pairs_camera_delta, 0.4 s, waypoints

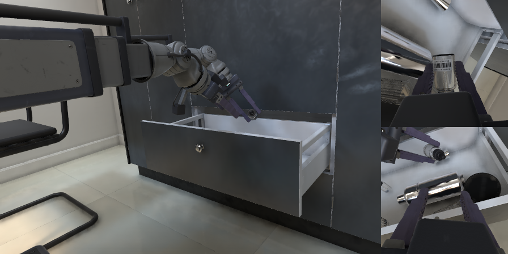R 104 -48 714, 59 40 70, 55 43 -71, 48. L 202 -41 844, 65 75 9, 75 -64 -15, 31. Camera 357, -9 -97 -24

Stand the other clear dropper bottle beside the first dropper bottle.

R: position x=-17 y=-45 z=+49 rotation rx=+13.4 ry=-2.7 rz=+1.2 | L: position x=-45 y=-39 z=-3 rotation rx=-24.9 ry=-13.5 rz=-13.9 grip=-10
